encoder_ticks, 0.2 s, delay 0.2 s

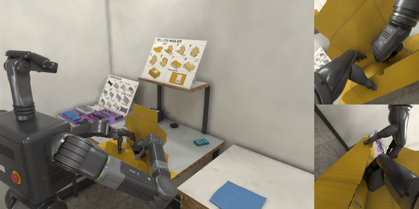R joints 42 42 -46 99 82 -53 -58, 496 -115 17, 36 17 -92, 7 98 20, 0, tips 21 44 80, 18 46 124, 6 44 75, -10 40 66, -22 38 60. L joints 53 15 -67 110 8 -86 60, 484 -42 69, 28 -7 -96, -93 22 -29, 96, tips 15 10 124, 21 -100 126, 4 -104 125, -13 -100 122, -27 -99 105. Torso joints 294. Base. Camera -376 -771 720, 80 50 -34, 53 -85 0
2529,2525,1526,3173,2978,1442,1392,0,21,44,80,18,46,124,6,44,75,-10,40,66,-22,38,60,2652,2216,1290,3298,2140,1075,2728,96,15,10,124,21,-100,126,4,-104,125,-13,-100,122,-27,-99,105,294,0,0,2048

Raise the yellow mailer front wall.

2519,2523,1515,3158,2972,1440,1383,0,21,44,81,20,35,118,6,44,75,-10,40,66,-22,38,60,2649,2216,1287,3294,2132,1083,2729,81,15,4,126,21,-100,126,4,-104,125,-13,-100,122,-28,-99,105,293,0,0,2048
